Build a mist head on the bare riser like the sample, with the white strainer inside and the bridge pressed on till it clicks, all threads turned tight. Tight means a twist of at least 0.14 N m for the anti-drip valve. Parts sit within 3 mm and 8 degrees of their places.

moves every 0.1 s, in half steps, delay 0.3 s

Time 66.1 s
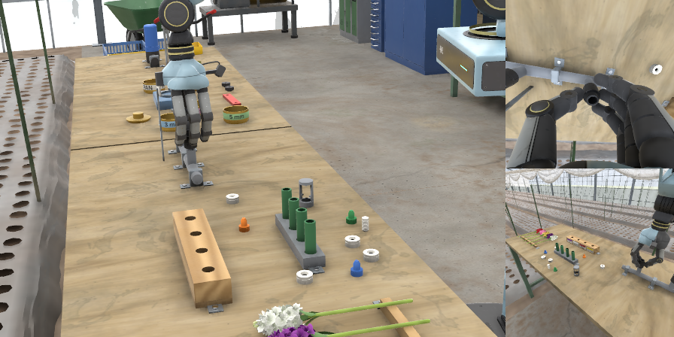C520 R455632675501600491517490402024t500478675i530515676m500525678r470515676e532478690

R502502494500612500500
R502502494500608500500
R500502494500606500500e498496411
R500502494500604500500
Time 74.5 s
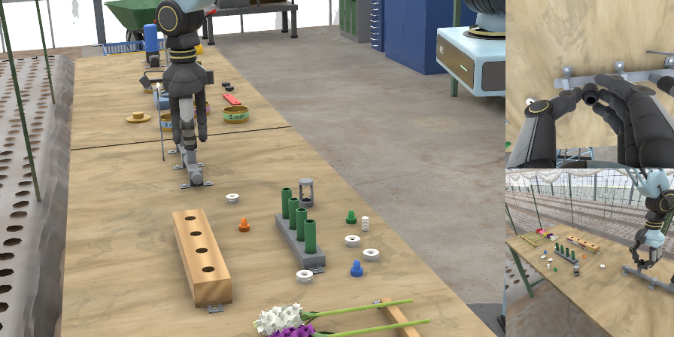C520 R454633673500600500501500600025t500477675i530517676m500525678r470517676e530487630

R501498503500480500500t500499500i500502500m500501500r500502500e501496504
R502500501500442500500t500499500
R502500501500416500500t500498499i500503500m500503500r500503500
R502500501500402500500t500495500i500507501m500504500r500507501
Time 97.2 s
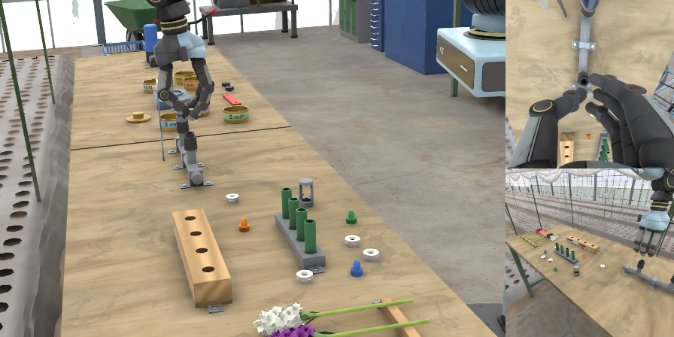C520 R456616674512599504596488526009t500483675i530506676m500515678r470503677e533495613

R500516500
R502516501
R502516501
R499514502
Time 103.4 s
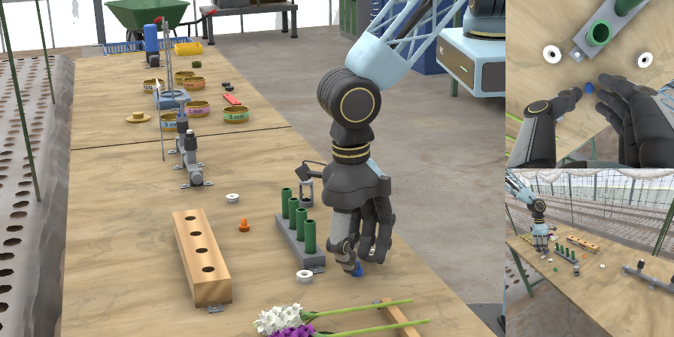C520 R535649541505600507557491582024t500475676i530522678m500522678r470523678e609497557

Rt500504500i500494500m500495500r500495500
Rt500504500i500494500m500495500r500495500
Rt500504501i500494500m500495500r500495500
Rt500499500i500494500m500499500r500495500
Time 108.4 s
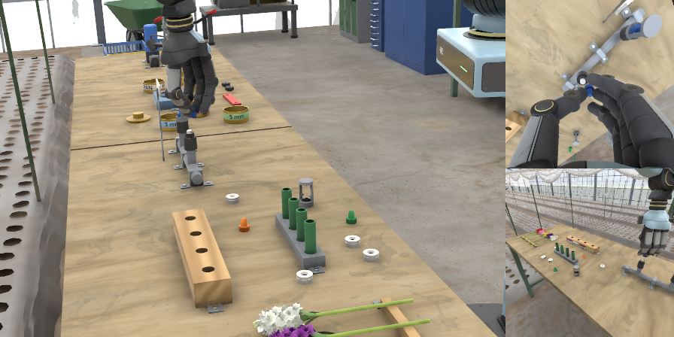C520 R457614676505600507557491582008t500484676i530503676m500515679r470507677e537485619

R489534488
R492528491
R497520497
R500516500
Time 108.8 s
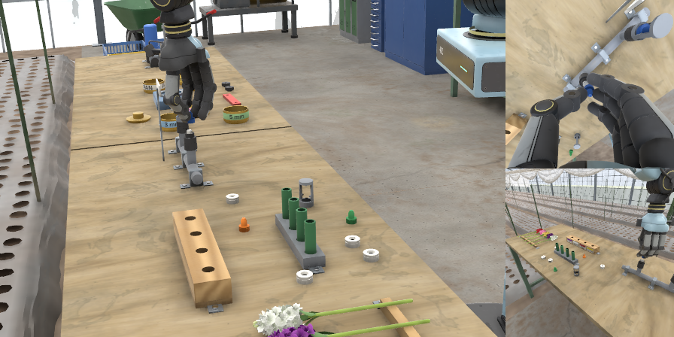C520 R455619674505600508557490582008t500484676i530503676m500515679r470507677e535487618

R502512501
R500508500
R500502500
hold
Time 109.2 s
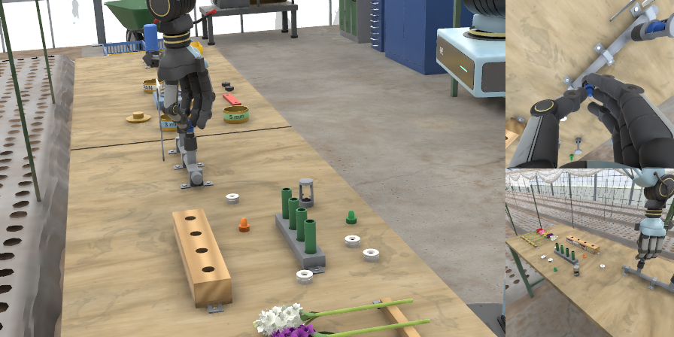C520 R455623673505600508557490582008t500484676i530503676m500515679r470507677e534490618

hold
Rt500503499m500495498
R500498500t500499500m500499500
Ri500501500m500501500r500501500
Rt500499500
Rt500499500i500502500m500501500r500502500
Rt500499500i500502500m500501500r500502500
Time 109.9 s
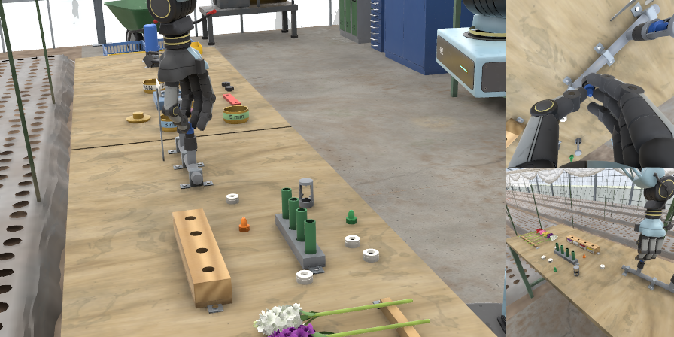C520 R455623673505600508557491582009t500483676i530503676m500515679r470507677e533491618

Rt500495499i500506500m500505499r500506500
Rt500492500i500514501m500507499r500512501
Ri500515501r500512501
R502498501t500499501i500508502m500499500r500504501
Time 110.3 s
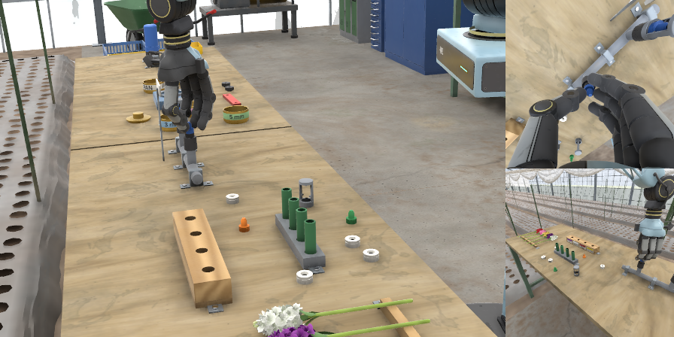C520 R455623673505600508557491582012t500482676i530505676m500517679r470509677e533491618

R502490501t500498500i500506501m500500499r500504500
R503478499500498500500t500495500i500507501m500503500r500506500
R515462488500490500500t500492500i500510500m500508500r500509500
R535458472500478500500t500490500i500511500m500511500r500511500
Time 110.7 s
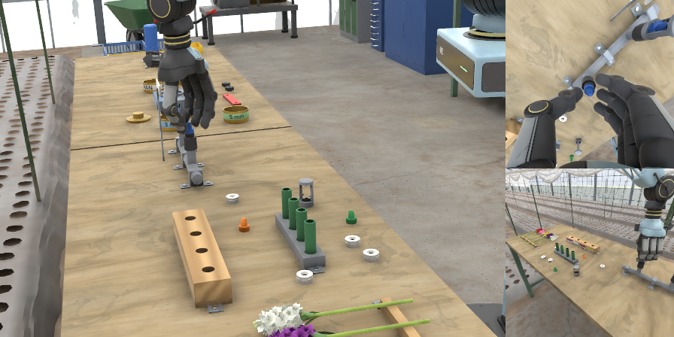C520 R455623673505600508557490582024t500475676i530519678m500522678r470520678e533490618

R561474451500462500500t500493500m500508500
R581498434498448499500t500496500e565440475
R591512425498438499500e568440480
R593514424498434499500e566438491
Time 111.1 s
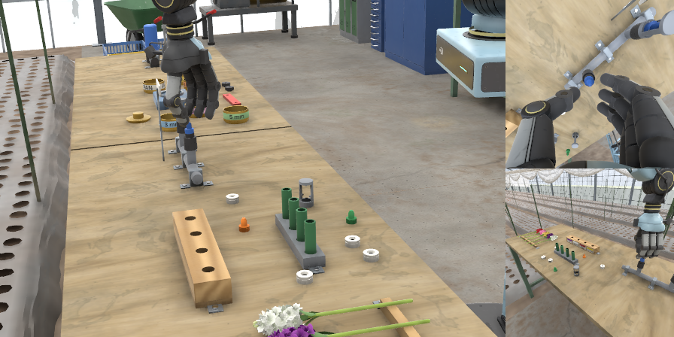C520 R458617671504600509550491586036t500469676i530528678m500528678r470528678e539484617

R593514424501430498500e565438503
R591514425501428498500e560442510
R591514423499426497500e556448515
R593512424497428497500
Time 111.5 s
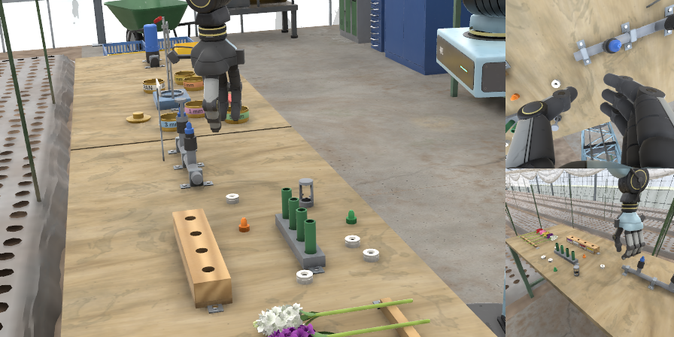C520 R476618656500600508511492599044t500465676i530532678m500532678r470533678e552471614

R592512425499430497500
R591514425499430497500
R589524424499434497500
R582534432499442497500
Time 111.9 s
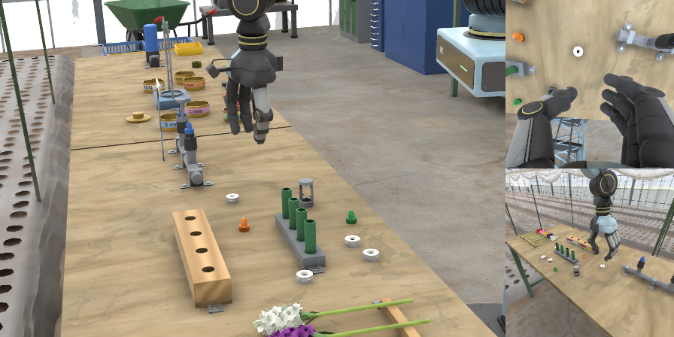C520 R495621641496600507459492591044t500465676i530532678m500532678r470533678e565460616

R561550451499454497500
R538558468499466497500
R517552487499482497500
R506536496
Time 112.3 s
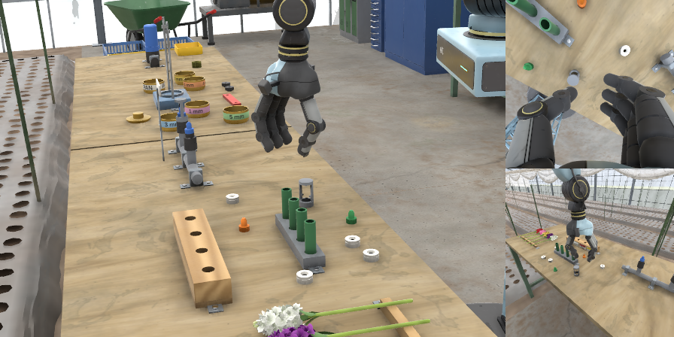C520 R514626626494600505422492562044t500465676i530532678m500532678r470533678e571454618

R503516499
hold
hold
hold
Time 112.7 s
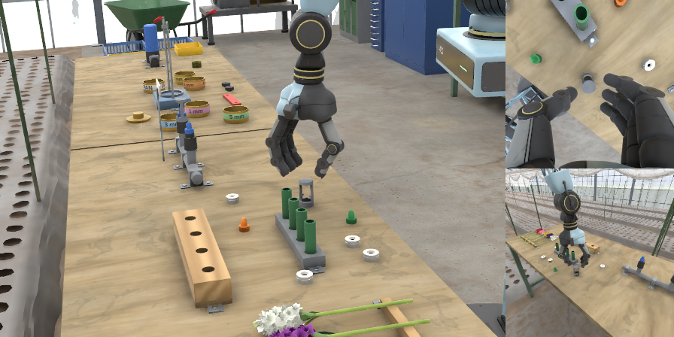C520 R519636622494600504413493549044t500465676i530532678m500532678r470533678e565459618

hold
hold
hold
R500508500t500502500i500498500m500498500r500497500
R500518500500502500500t500504499r500499500
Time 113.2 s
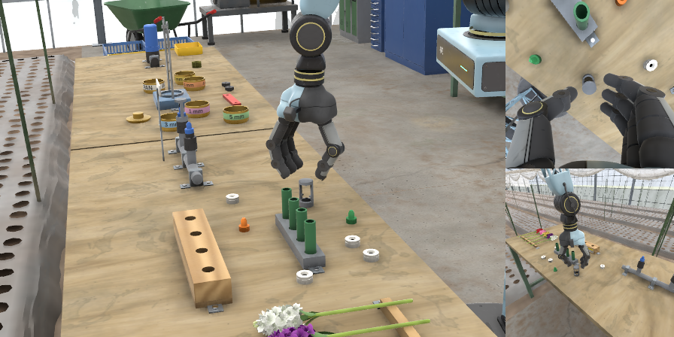C520 R519636622494600503413493549044t500465676i530532678m500532678r470533678e564459619

R500530500500504500500t500502500
R500536500500506500500t500502500r500499500
R502534501t500504499i500497499m500498499r500498499
R502524501t500503500i500497500m500497500r500498500
R502512501t500505500i500494500m500494500r500495500
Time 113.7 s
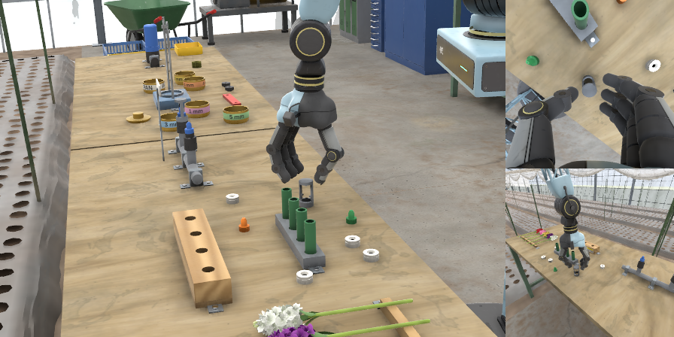C520 R519640622495600504414493550040t500468676i530531678m500531678r470531678e561461618

Rt500508500i500491500m500491500r500492500
Rt500510500i500490500m500490500r500489500
Rt500501500i500495500m500499500r500495500
R500500500t500498500i500496500m500501500r500496501
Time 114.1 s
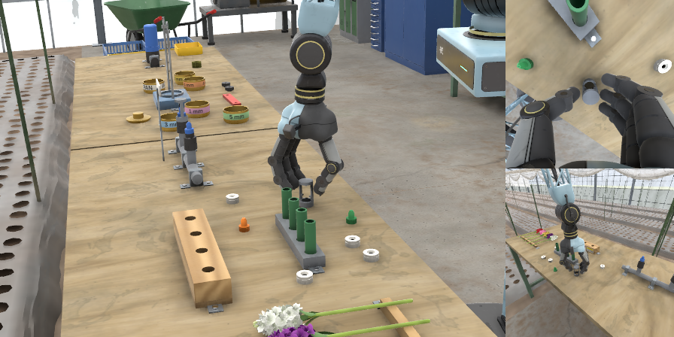C520 R519645622495600504415493552034t500471676i530528678m500528678r470529678e556465618

Rt500503499i500499500m500497499r500501500
Rt500507499m500495499r500499500
Rt500510498i500498499m500494499r500498499
Rt500509497m500493498
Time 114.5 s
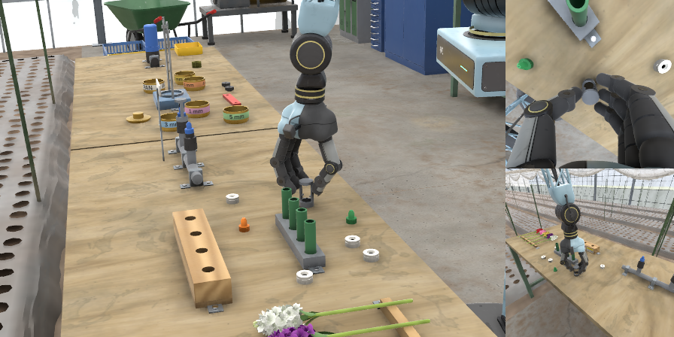C520 R519645622495600504415493552028t500474676i530519678m500525679r470520678e556465618

Ri500497499m500491498r500498499
Rr500498499
Rt500506498m500490497
R500498500r500499500
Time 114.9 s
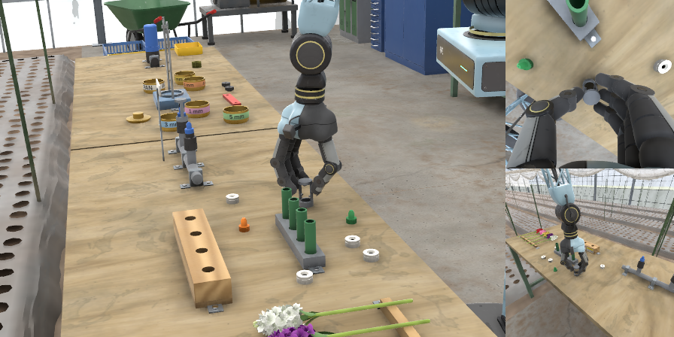C520 R519645621495600504415493552026t500477676i530517677m500526679r470519677e556465618

R500488500
R499474502
R496448505499502502500
R491424509500506500500
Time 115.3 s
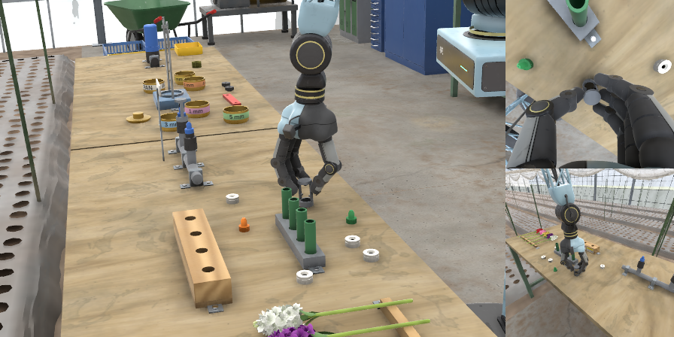C520 R519645621495600504415493552025t500478675i530516677m500526679r470517677e556465618

R474404521500516500500
R459398535500524500500
R440410554500530500500
R425428568501532498500
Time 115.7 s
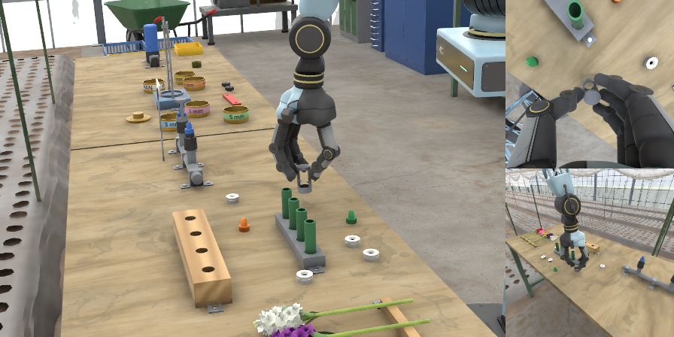C520 R518635622494600503416493553025t500478675i530515677m500526679r470517677e565458619

R411450576501536498500
R406468580502538501500
R407478583502538501500
R406482585502536501500e445536501
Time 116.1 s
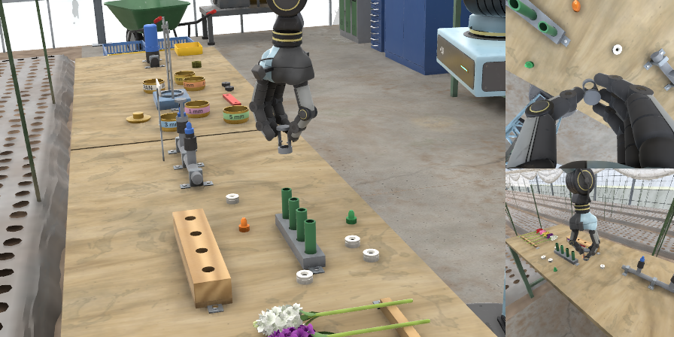C520 R507617632495600504428494569025t500478675i530515677m500526679r470517677e574451623

R404484584500536500500
R405484582500534500500
R407484583502532501500
R409484581501530503500
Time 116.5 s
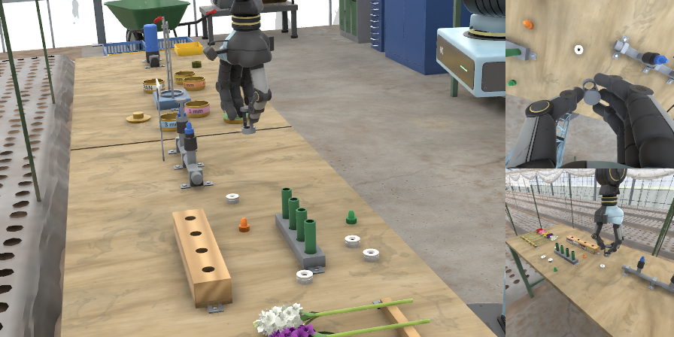C520 R485610651497600505451494587025t500478675i530515677m500526679r470517677e561459624

R419486572501524503500
R431488561499518502500
R452492543499510502500
R470496526
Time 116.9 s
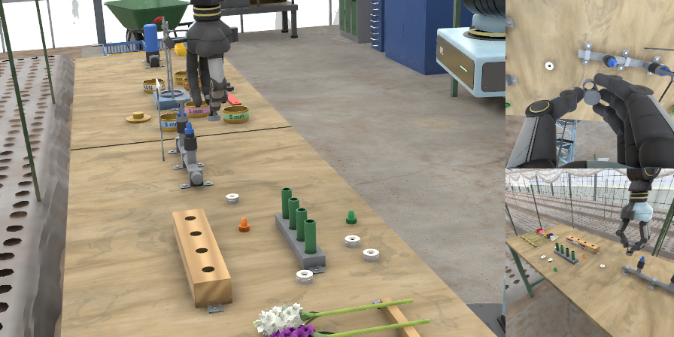C520 R468608665499600506470494595025t500478675i530515677m500526679r470517677e551465627

R487496513
hold
hold
hold
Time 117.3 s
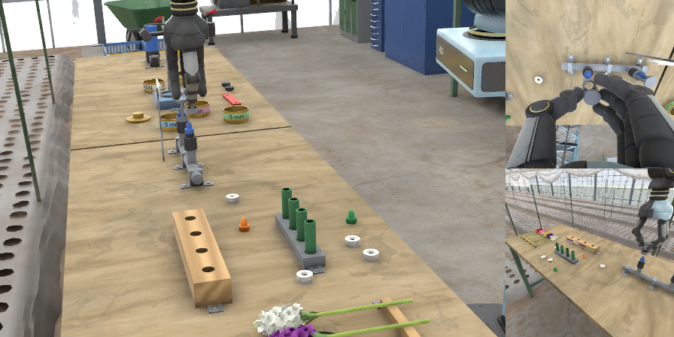C520 R456606675499600506478494597025t500478675i530515677m500526679r470517677e543471632

hold
hold
R500500500m500489497
hold
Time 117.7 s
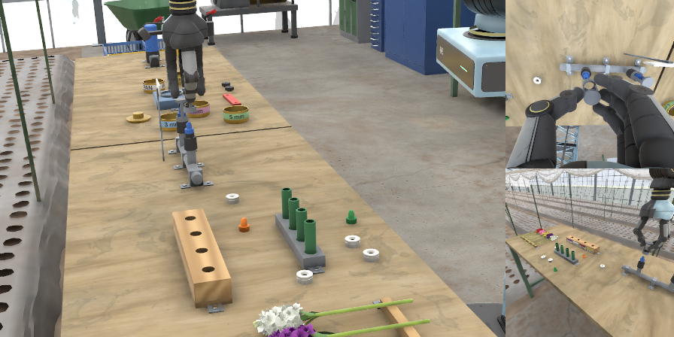C520 R456606675498600506478494597025t500478675i530515677m500526679r470517677e543471632

hold
R497508495502500501500
R495520490504500501500
R494534487506498500500
R495540490506498502500
R497534495504498501500
R501526498
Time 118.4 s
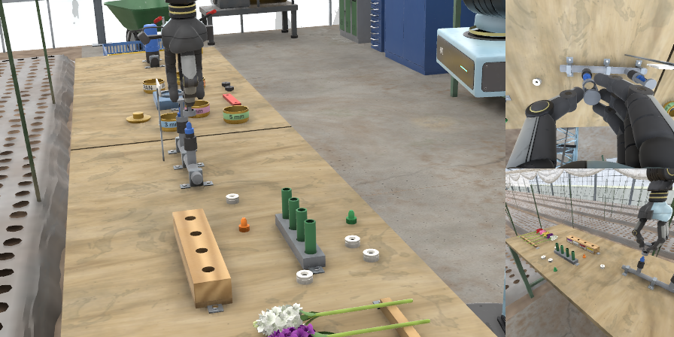C520 R455608674498600508478492597025t500478675i530515677m500526679r470517677e542472630

R500520500e492512491
R502518501
R500518500
R499518502
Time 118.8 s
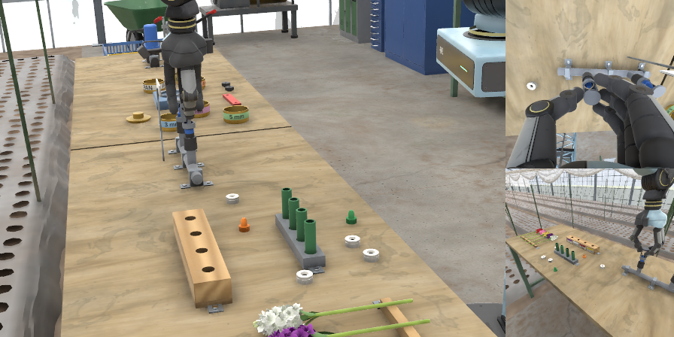C520 R455615673498599510477490597025t500478675i530515677m500526679r470517677e540476628

R499518502
R500514500
R502508501
hold
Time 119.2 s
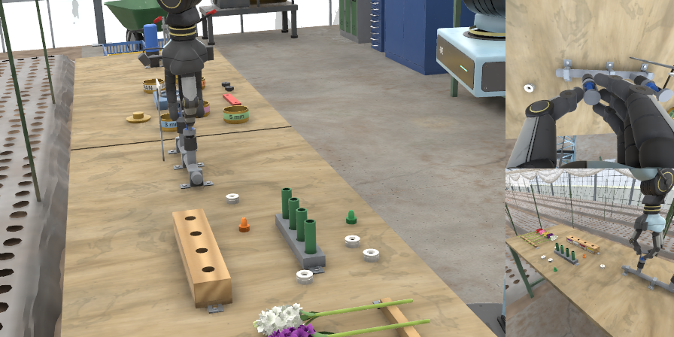C520 R455619673498599510477490597025t500478675i530515677m500526679r470517677e538478627

hold
hold
R500502500t500502499m500494498
R500500500t500501500m500499500
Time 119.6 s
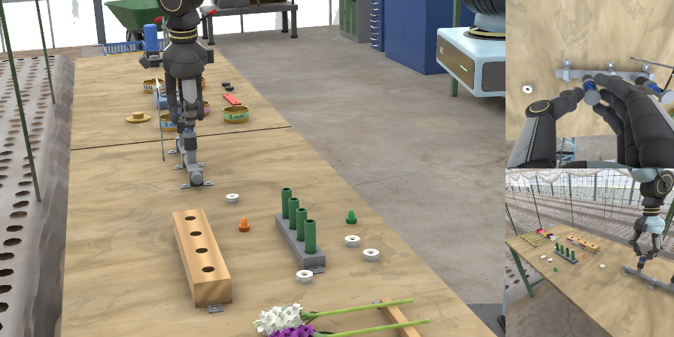C520 R455620673497599510477490597025t500478675i530515677m500526679r470517677e537479627

Rt500499500i500501500m500501500r500501500
R501500503m500501500
Rt500499500i500502500m500501500r500502500
R499500504t500499500i500502500m500501500r500502500
Rt500495500i500506500m500504500r500506500
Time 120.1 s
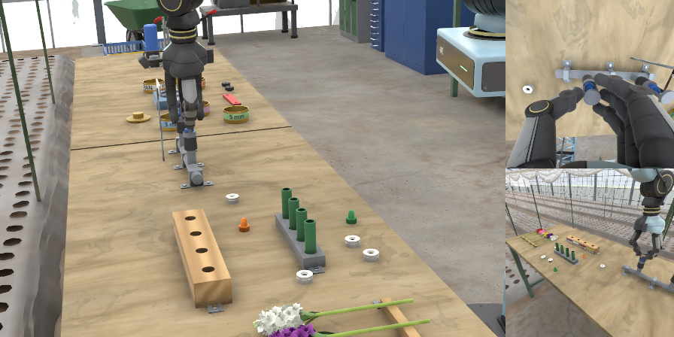C520 R455620673497599510477490597027t500477676i530516677m500527679r470517677e537479627

R499498502t500497500i500504501m500500499r500503501
R501488503t500495500i500507501m500503500r500506501
R501476503t500494500i500509501m500504500r500508501
R499460510494500498500t500495500i500508500m500503499
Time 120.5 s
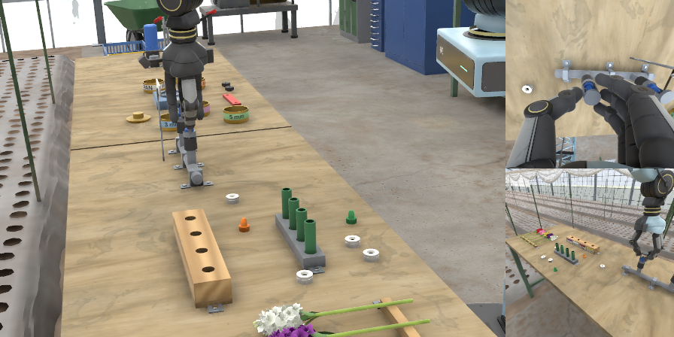C520 R455620673497599510477490597031t500475676i530518677m500529679r470520677e537479627

R495452521489500496500i500506500m500500499
R492468542486500497500r500502500
R492492550486500497500
R494512536m500499500
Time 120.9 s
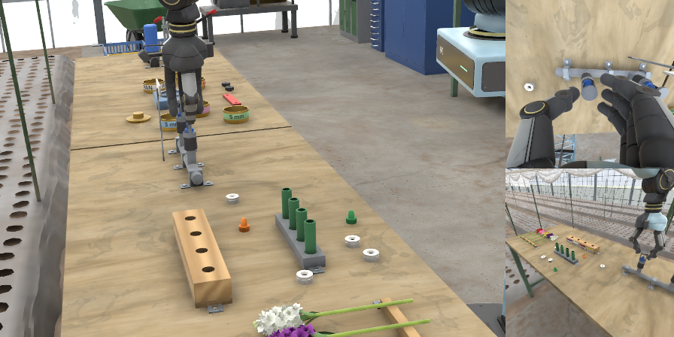C520 R455615674498600509477491597041t500469676i530528678m500532679r470528678e539477629

R497520516
R500522500
R500522500500502500500
R499528502
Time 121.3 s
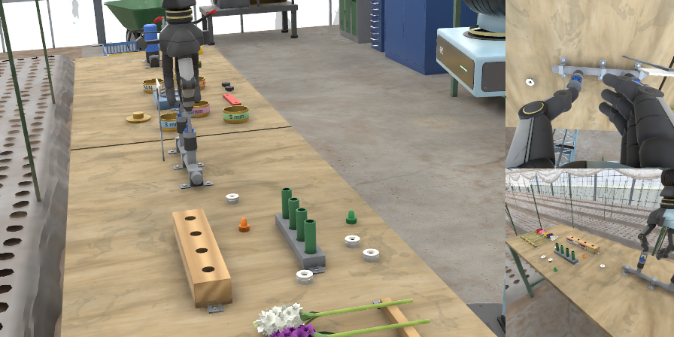C520 R453612682500600500477500597041t500467676i530530678m500531678r470530678e536475639

R500532500t500497502
hold
Rt500496503
R499528502t500495503
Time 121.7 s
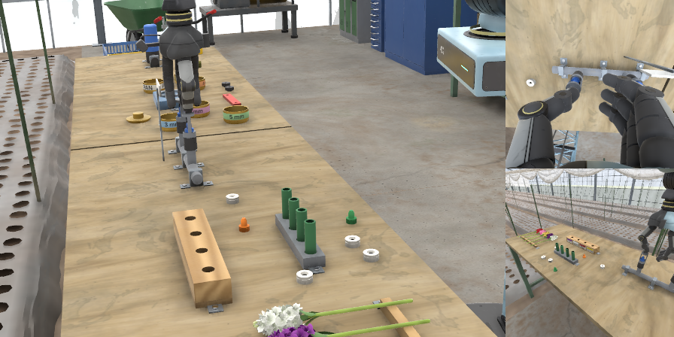C520 R453614682500600498477502597038t500470674i530530678m500531678r470530678e535476641

Rt500495504
Rt500492504i500503500m500502500r500503500
R500518500t500488503i500506500m500506500r500507500
R500504500t500483503i500509500m500509500r500509500
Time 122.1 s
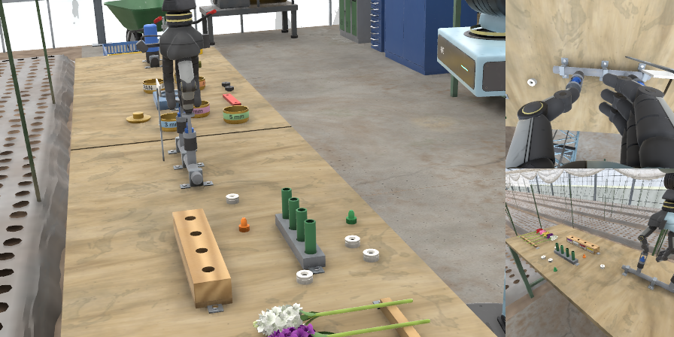C520 R453614682500600497477503597039t500469674i530530678m500531678r470530678e534476642

R501474498t500481502m500508500r500508500
R508440494t500482502i500505500
R530410493t500496499r500502500e554446478
R552404494t500505499e570434481
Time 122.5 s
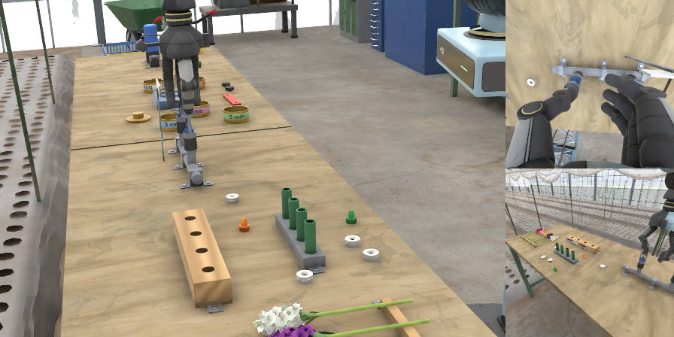C520 R453614683500600497478503597048t500465676i530536678m500536678r470536678e535476642

R568424493t500507498
R570448492
R556470496
R535482497
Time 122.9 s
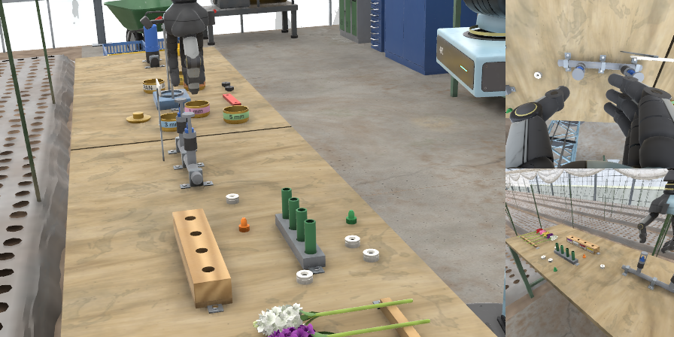C520 R458598682499600500478500597066t500452677i530540678m500540678r470540678e545466639

R515494499t500501500
R504500499
hold
hold
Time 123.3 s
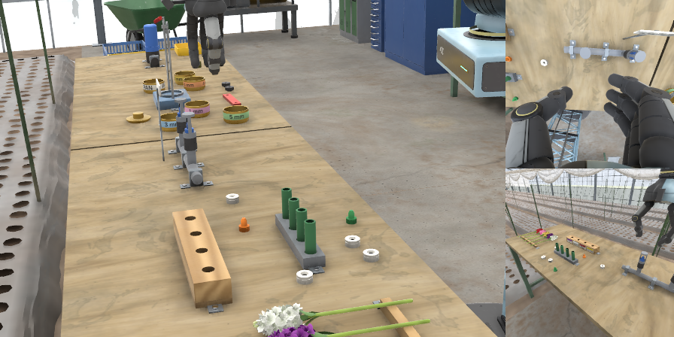C520 R470590681499600500478500597061t500457676i530540678m500541678r470540678e556457639

hold
hold
hold
hold
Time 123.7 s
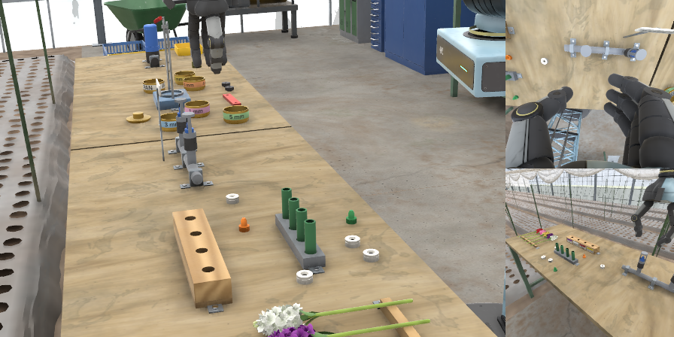C520 R470590681500600500478500597060t500457676i530540678m500541678r470540678e556457639

hold
hold
hold
hold
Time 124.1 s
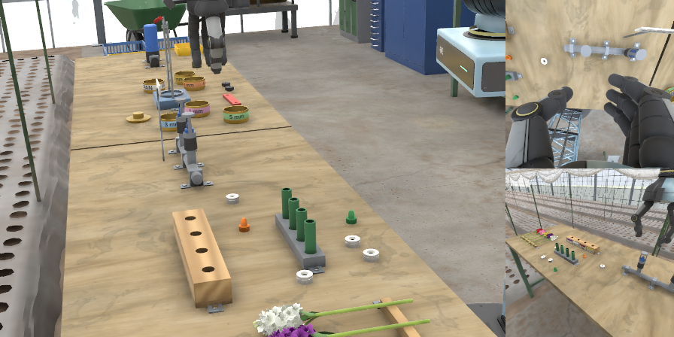C520 R470590681500600500478500597060t500457676i530540678m500541678r470540678e556457639

hold
hold
hold
hold
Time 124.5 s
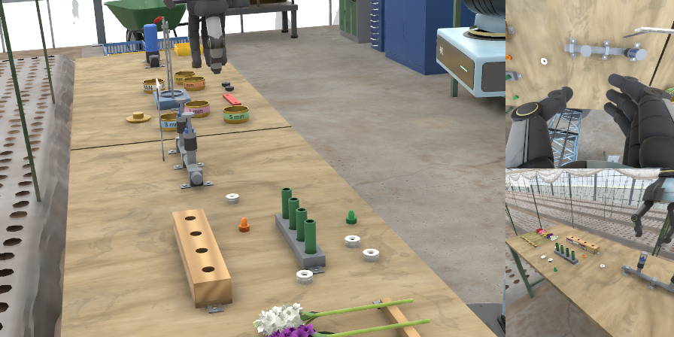C520 R470590681500600500478500597060t500457676i530540678m500541678r470540678e556457639

done
